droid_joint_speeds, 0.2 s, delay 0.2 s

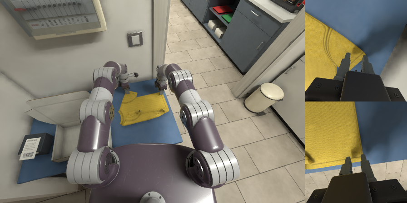R joints -14 80 1 50 0 49 -91, 596 -60 36, 1 0 -100, 97 26 1, 25. L joints 0 77 2 54 0 47 104, 602 192 37, 0 0 -100, 97 26 0, 30. Torso joints 748. Base. Head 0 58. Camera 14 1 829, 53 0 -85, 0 -100 0

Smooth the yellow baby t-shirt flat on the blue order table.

[0.01, 0.09, -0.01, -0.07, 0.00, 0.00, -0.01, 0.73, -0.01, 0.08, -0.01, -0.07, 0.00, 0.00, 0.01, 0.68, 0.000, 0.000, 0.000, 0.00, 0.00, 0.00]
